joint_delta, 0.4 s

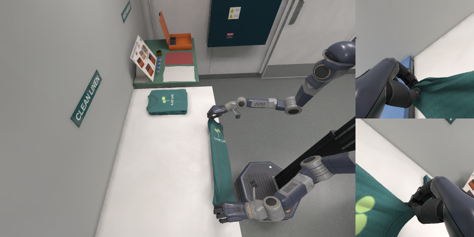R joints 68 10 -55 75 38 -25 -34, 560 -314 94, 39 0 -92, 92 -1 39, 0, tips 15 53 119, 22 55 125, 3 56 125, -13 51 122, -28 53 110. L joints -27 22 60 76 30 -38 -57, 616 285 151, 45 -1 -89, -89 2 -45, 0, tips 15 -44 122, 18 -60 126, 4 -59 126, -13 -52 122, -28 -54 109. Torso joints 743. Base. Camera 772 419 1030, 3 -63 -78, -100 2 -5

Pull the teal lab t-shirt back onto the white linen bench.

R366565530395472606605500t504514491i498485493m501492496r500500500l500500500 L633581445305612572304499t504477488i501520492m500508496r500499500l500500500 B500500500
